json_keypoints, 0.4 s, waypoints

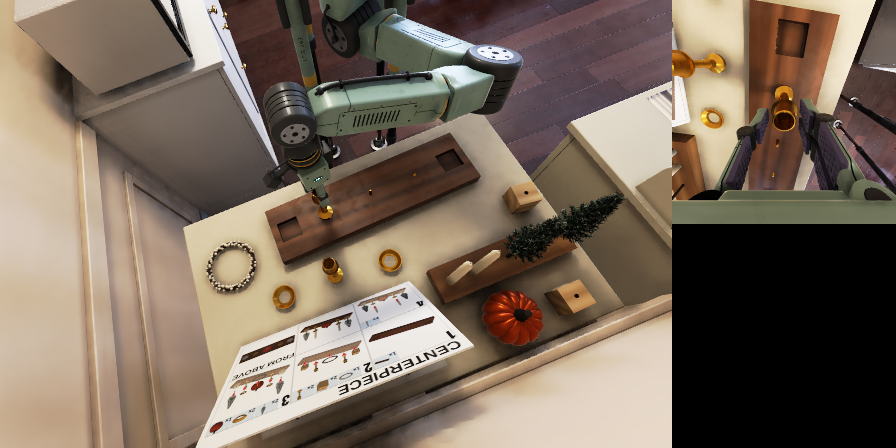R 607 -133 150, 0 0 -100, -92 -40 0, 39. Base. Camera 932 -61 754, -37 -6 -93, 12 99 -12
{"arm": {"points": [607.4, -133.4, 269.6, 634.7, -121.6, 149.6, 580.2, -145.2, 149.6]}, "base": [0.0, 0.0, 0.000]}

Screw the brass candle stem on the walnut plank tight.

{"arm": {"points": [607.3, -134.5, 269.4, 623.2, -109.1, 149.5, 591.2, -159.2, 149.4]}, "base": [-0.1, 0.0, 0.000]}
